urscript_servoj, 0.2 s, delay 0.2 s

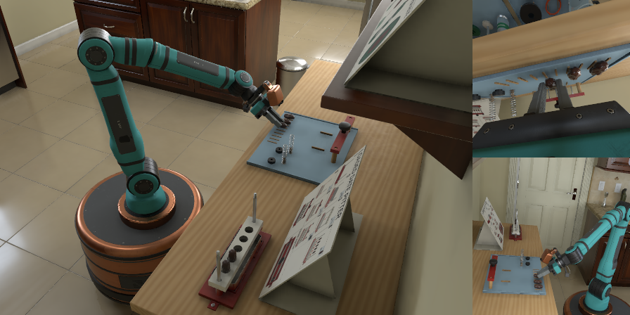R joints -56 -13 128 -61 35 82, 474 407 40, 76 23 -60, -29 96 0, 21. Base. Camera 1278 -783 948, -52 60 -61, 75 66 1
servoj([-0.9743, -0.2200, 2.2341, -1.0688, 0.6147, 1.4343])
rq_move(207)
set_base([0.000, 0.000, 0.0000])

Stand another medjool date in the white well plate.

servoj([-0.8647, -0.3049, 2.2098, -0.8474, 0.5842, 1.3817])
rq_move(214)
set_base([0.000, 0.000, 0.0001])
